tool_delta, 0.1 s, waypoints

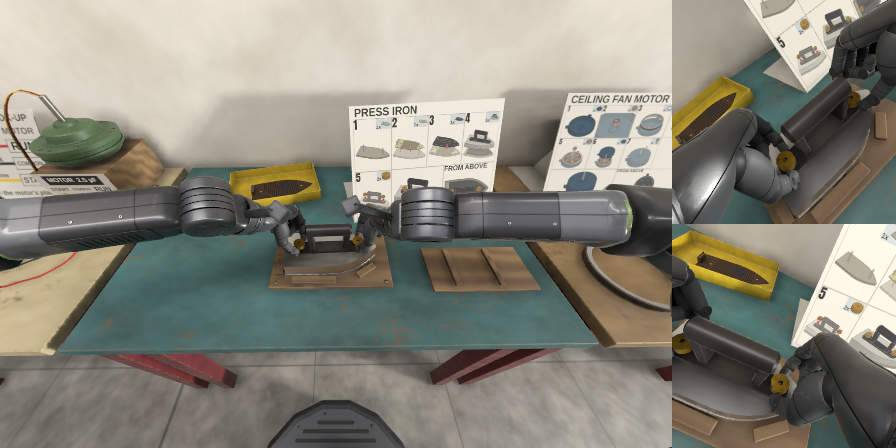R 53 407 324, -29 96 -2, -2 1 100, 12, tips 15 29 124, 15 68 125, 7 45 64, -10 41 58, -22 41 52. L -84 406 316, 28 96 -9, -30 -1 -95, 13, tips 15 -28 123, 15 -69 125, 6 -43 65, -10 -41 58, -22 -39 53. Base. Head 0 37. Camera 479, 0 73 68, 100 0 0

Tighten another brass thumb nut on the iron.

R500501500517500444501t500498500i500499500m500500500r500500501l500500500 L500499500519500437502t500502500i500500500m500500504r500501503l501500502 B500500500
